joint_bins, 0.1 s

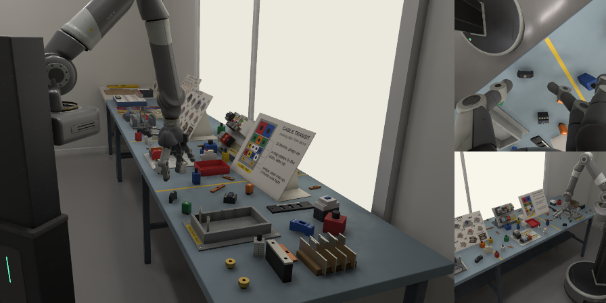R joints 34 38 2 131 -8 13 -35, 386 -207 115, 1 0 -100, 100 7 1, 71, tips 0 -48 176, 30 124 157, 0 46 178, -30 125 157. Torso joints 922. Base. Camera -795 -907 608, 89 36 -29, 38 -92 3

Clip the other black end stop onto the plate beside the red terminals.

129 135 127 127 128 121 128 119 128 128 128 128 128 128 128 128 128 128 128 128 128 128 128 128
